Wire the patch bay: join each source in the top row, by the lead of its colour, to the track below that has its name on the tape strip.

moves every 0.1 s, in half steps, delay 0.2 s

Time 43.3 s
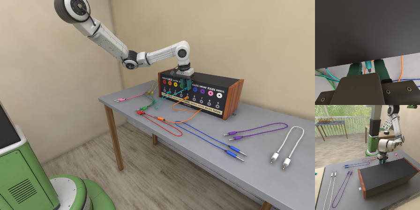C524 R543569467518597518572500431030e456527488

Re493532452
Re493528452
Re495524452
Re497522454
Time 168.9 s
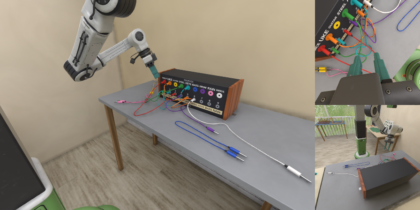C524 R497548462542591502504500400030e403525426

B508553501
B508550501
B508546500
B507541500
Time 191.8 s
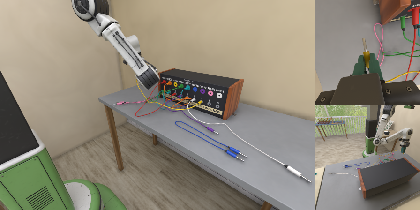C524 R470559510518597519572500431013e486538427

B494470500
B493464500
B491459500
B490454500
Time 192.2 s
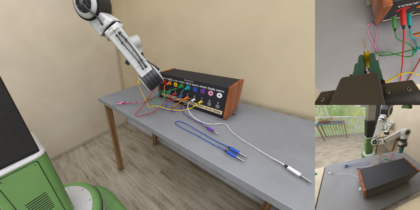C524 R476559503518597519572500431013e492538420

B490451500
B490449500
B489449500
B489450501
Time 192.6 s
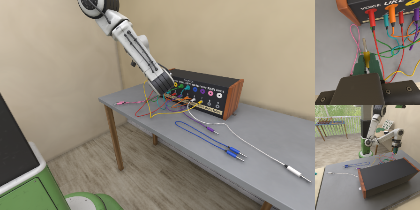C524 R488559487518597519572500431013e504538404

B490453500
B491456500
B492461500
B494468500
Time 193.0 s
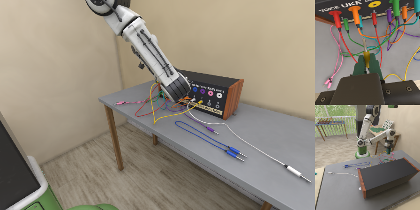C524 R502559469518597519572500431013e518538386

B495476500
B496483500
B498491500
hold
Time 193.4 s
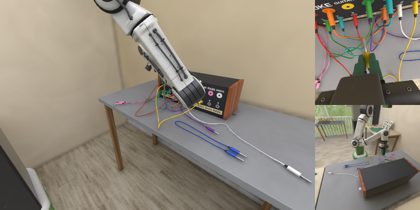C524 R511559458518597519572500431013e527538375

hold
hold
hold
hold
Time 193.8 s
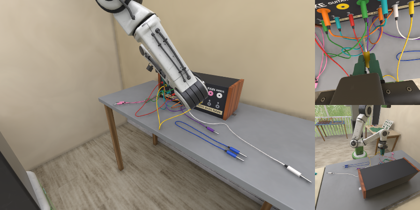C524 R512559456518597519572500431013e528538373

R496502506e507496508
R493504517e515490519
R492510533e524482532
R495516544e531476542
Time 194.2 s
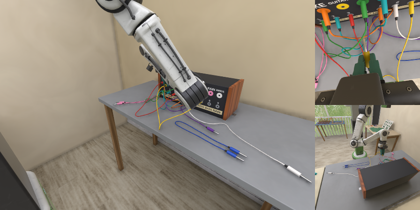C524 R512559456518597519572500431013e529538374

R504524556e542464547
R514530559500500502500e545456547
R524530554e533466536
R527526542e514484523
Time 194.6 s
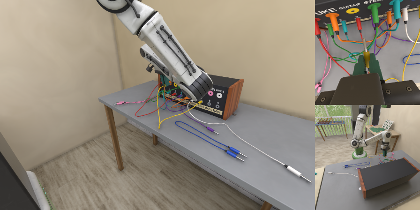C524 R511562465518597518572500431013e535533382

R522518530e503494514
R515512519500500500500
R509506507
hold
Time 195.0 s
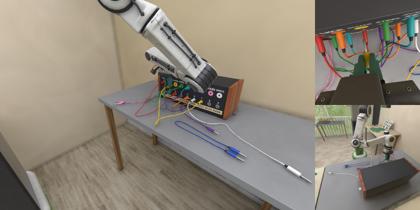C524 R516568475517597518572500431013e540529388

R500498500
hold
hold
hold
R504500504
